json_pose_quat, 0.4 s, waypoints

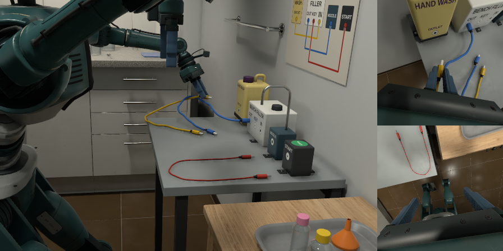R 335 -107 329, 0 0 -100, 0 -100 0, 110. L 551 479 101, 47 -29 -83, -54 -84 0, 14. Base. Camera 229 -967 452, 17 94 -31, 98 -17 4
{"right": {"position": [0.335, -0.107, 0.329], "rotation": [0.001, -1.000, 0.000, 0.000], "gripper": 0.110}, "left": {"position": [0.551, 0.479, 0.101], "rotation": [0.080, 0.920, -0.267, 0.276], "gripper": 0.014}, "base": [0.000, 0.000, 0.000]}

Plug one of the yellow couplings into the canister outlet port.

{"right": {"position": [0.336, -0.107, 0.328]}, "left": {"position": [0.595, 0.461, 0.080], "rotation": [0.016, 0.957, -0.054, 0.284], "gripper": 0.000}}
